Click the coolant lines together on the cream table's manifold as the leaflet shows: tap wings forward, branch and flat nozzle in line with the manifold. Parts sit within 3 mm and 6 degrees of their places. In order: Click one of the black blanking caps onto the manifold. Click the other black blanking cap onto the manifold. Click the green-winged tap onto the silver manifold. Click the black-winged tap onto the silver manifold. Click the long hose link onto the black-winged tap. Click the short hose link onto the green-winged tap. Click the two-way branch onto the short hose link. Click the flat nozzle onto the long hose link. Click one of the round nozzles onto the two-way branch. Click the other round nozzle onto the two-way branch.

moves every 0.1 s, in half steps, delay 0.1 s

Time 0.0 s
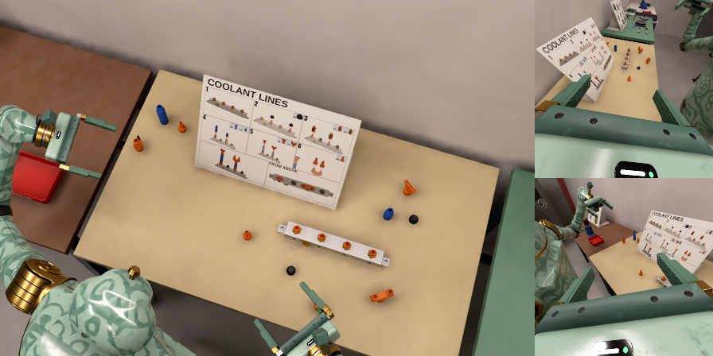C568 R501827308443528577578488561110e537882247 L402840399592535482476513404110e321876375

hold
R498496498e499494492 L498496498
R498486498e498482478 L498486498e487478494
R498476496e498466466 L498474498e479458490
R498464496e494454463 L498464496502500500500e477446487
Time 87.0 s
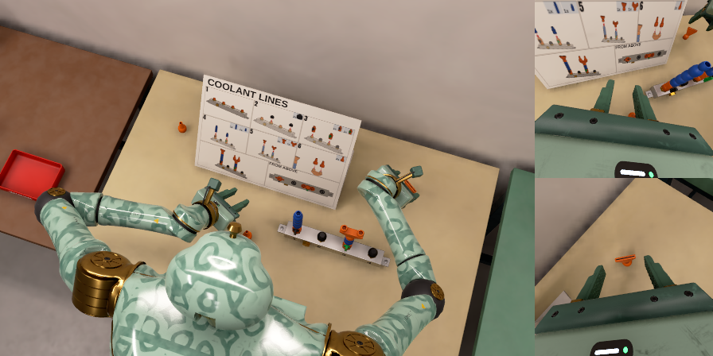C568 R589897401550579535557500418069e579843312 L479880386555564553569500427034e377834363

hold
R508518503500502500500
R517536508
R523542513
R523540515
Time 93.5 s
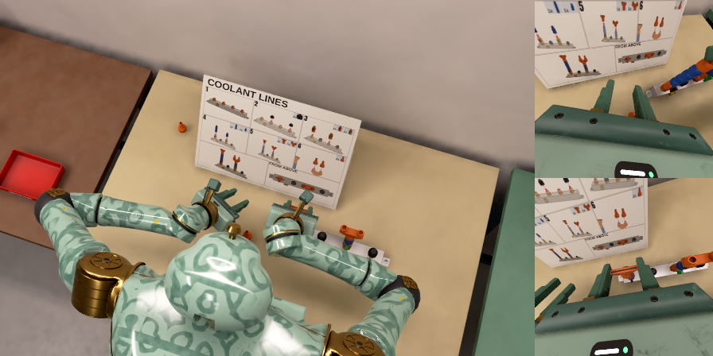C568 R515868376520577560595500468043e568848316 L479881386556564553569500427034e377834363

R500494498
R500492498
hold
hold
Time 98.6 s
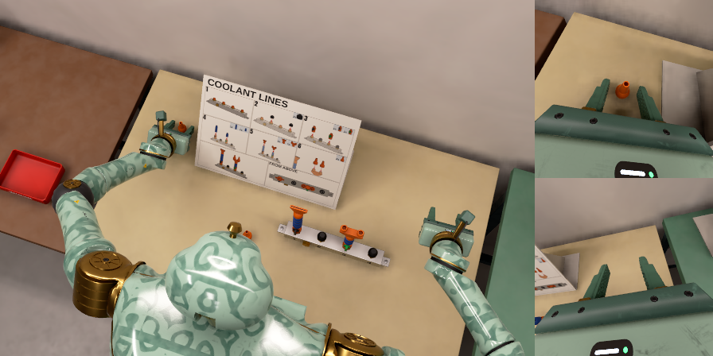C568 R601858367522564573596500471053e609806259 L435913455525564572595500468048e386834368

L500500500500500500466
hold
L500498500
hold
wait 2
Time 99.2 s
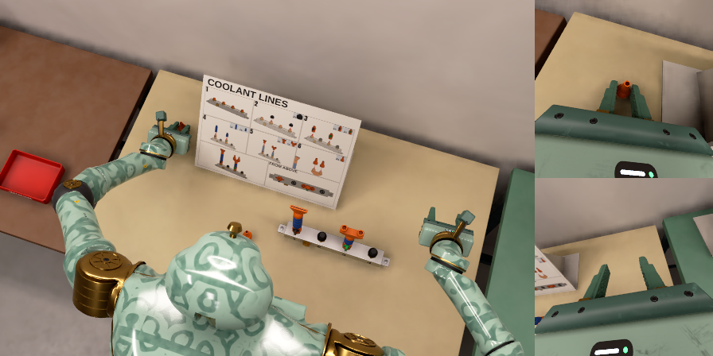C568 R601858367522564573596500471053e609806259 L435913455524565572595500468024e386835368

L500472500
L500442500
L500414500500504500500
L502396498500508498500
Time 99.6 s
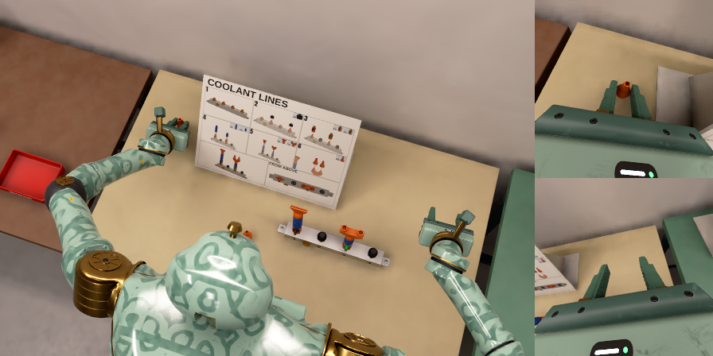C568 R601858367522564573596500471053e609806259 L435903455525564572594500467024e380828370

L504388498500512498500
L504386498500514500500
L508386497500514500500
L513386491498514500500
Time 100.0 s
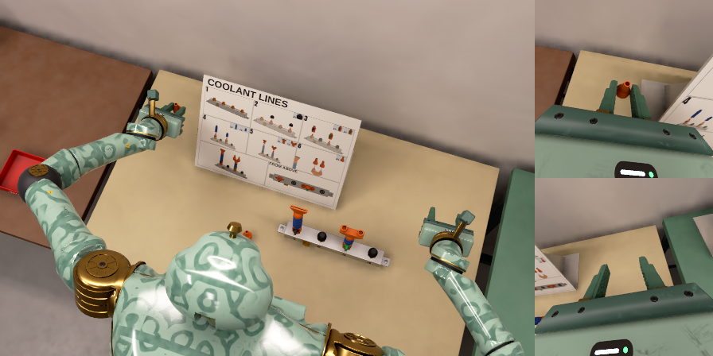C568 R601858367522564573596500471053e609806259 L435882454530564571592501460024e373816370

L522388484498516500500
L531392479498516500500
L548402469500516498500
L561414459500518498500
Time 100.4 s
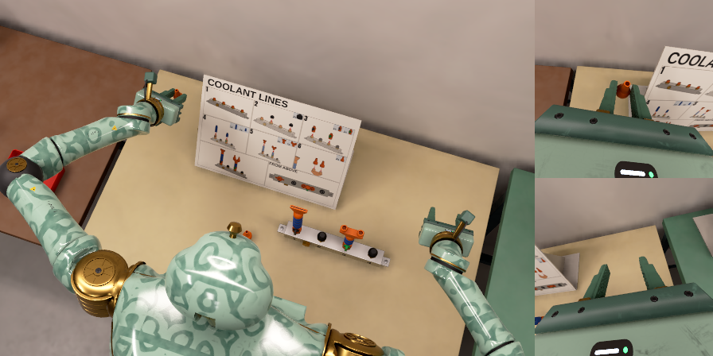C568 R601858367522564573596500471053e609806259 L440860451538564567587500451024e367803369

L576434448500520500500
L587456439500520500500
L594476434500520500500
L596490432498520500500
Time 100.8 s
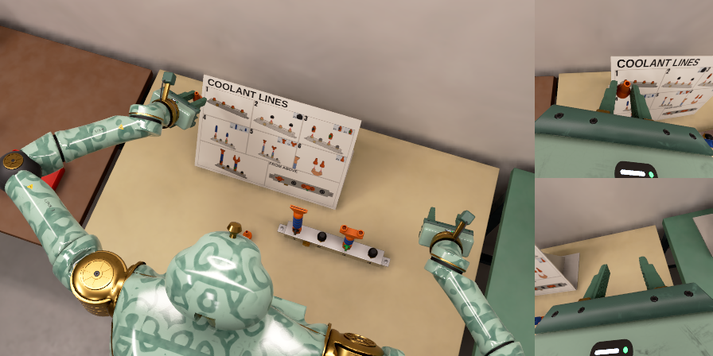C568 R601858367523564573596499471053e609806259 L459847437548564560578501438024e369798372

L596498432498520500500
L594500432500520500500
L594500430500520500500
L594500430500522500500
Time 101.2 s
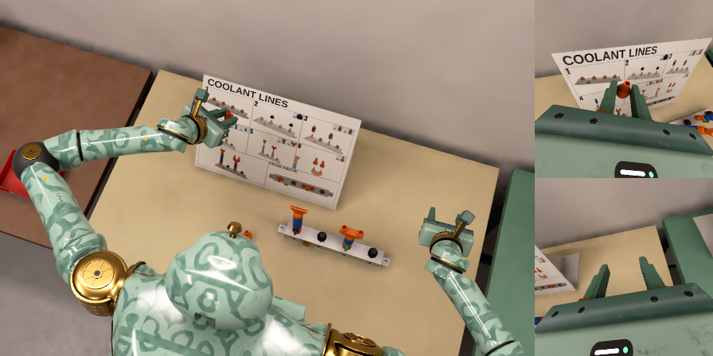C568 R601858367523564573596499471053e609806259 L479847423556565552569500427024e378800378

L596500430500522498500
L596498430500520498500e567506530
L594498430500520500500e573504528
L592498430500520500500e574502526
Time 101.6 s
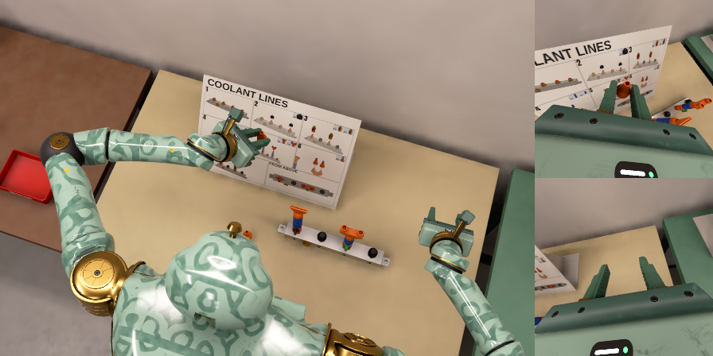C568 R601858367523564573596499471053e609806259 L497847410562564545558500419024e388802383

L592500430500520500500e578504523
L594500430500520500500e585508518
L594498432500518500500
L592498430498518500500
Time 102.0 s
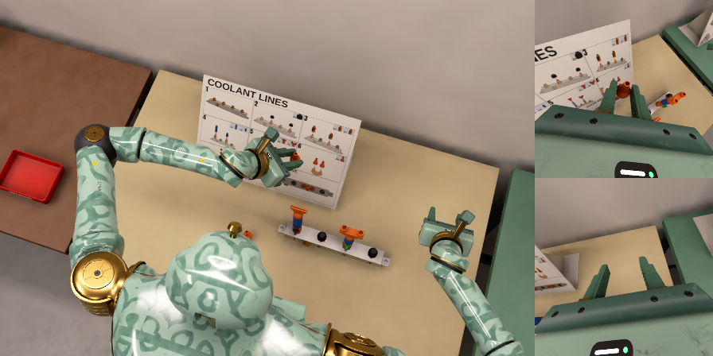C568 R601858367523564573596499471053e609806259 L516847396568564535546500411024e405803388

L592498430500518500500
L592500430500518498500
L590502430500516498500
L590506430500516500500
